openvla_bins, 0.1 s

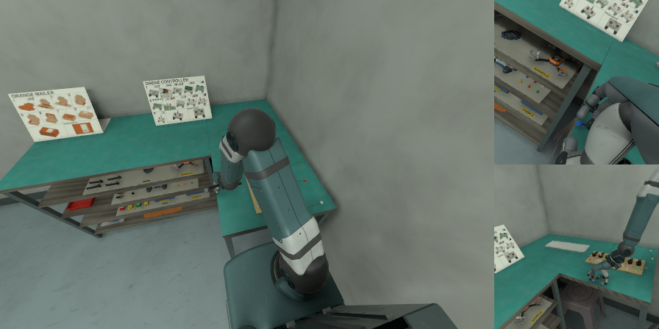R -169 121 866, -27 67 69, -26 -74 62, 18, tips 17 24 107, 17 69 108, 6 44 74. Base. Head -14 49. Camera 746, 0 -66 -75

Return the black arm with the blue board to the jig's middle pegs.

127 124 124 128 128 128 46 128 128 128 128 128 128 128 128 128 128 128 128 128 128
